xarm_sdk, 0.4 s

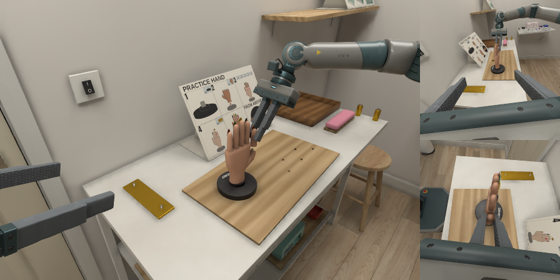R 629 -292 176, 9 55 -83, 99 -16 0, 19. L 609 211 311, 18 -92 -36, -98 -19 0, 128. Base. Camera 257 271 555, 61 -61 -51, -72 -70 -3
right.set_servo_cartesian([628.7, -291.6, 176.2, -179.8, -34.0, 80.8])
right.set_gripper_position(123)
left.set_servo_cartesian([609.5, 210.6, 310.6, 179.6, -69.0, -78.4])
left.set_gripper_position(850)
base.move(0.0, 0.0, 0.0)

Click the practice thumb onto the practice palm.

right.set_servo_cartesian([629.1, -289.0, 173.9, -179.8, -34.1, 80.8])
right.set_gripper_position(0)
left.set_servo_cartesian([609.4, 210.5, 310.6, 179.5, -69.1, -78.4])
base.move(0.1, -0.2, 0.0)
